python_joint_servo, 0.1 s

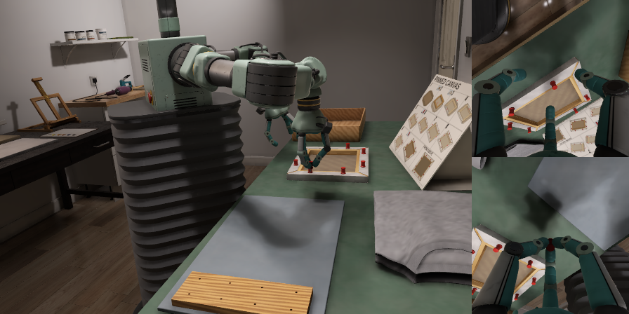R joints 56 84 -64 137 -131 105 49, 298 -379 99, 0 0 -100, -87 50 0, 7, tips 0 -11 146, 10 6 146, -10 6 145. L joints 89 9 -104 123 -149 100 138, 402 -35 84, 33 -8 -94, 60 78 15, 87, tips 0 52 147, 45 -26 146, -44 -25 147. Torso joints 376. Base. Camera -206 -1274 441, 29 91 -29, 94 -33 -8
right.servo_j([0.972, 1.469, -1.110, 2.388, -2.293, 1.841, 0.851])
right.gripper.move(0.007)
right.move_thumb(0.000, -0.011, 0.146)
right.move_index(0.010, 0.006, 0.146)
right.move_middle(-0.010, 0.006, 0.145)
left.servo_j([1.553, 0.157, -1.815, 2.138, -2.606, 1.748, 2.406])
left.gripper.move(0.087)
left.move_thumb(0.000, 0.052, 0.147)
left.move_index(0.045, -0.026, 0.146)
left.move_middle(-0.044, -0.025, 0.147)
torso.move(0.376)
base.move(0.000, 0.000, 0.000)

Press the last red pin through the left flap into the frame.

right.servo_j([1.058, 1.194, -1.124, 2.342, -2.422, 2.055, 0.930])
right.gripper.move(0.000)
right.move_thumb(0.000, -0.001, 0.141)
right.move_index(-0.003, -0.003, 0.137)
right.move_middle(0.004, -0.002, 0.137)
left.servo_j([1.554, 0.157, -1.815, 2.139, -2.607, 1.748, 2.407])
left.move_index(0.045, -0.025, 0.146)
left.move_middle(-0.044, -0.026, 0.147)
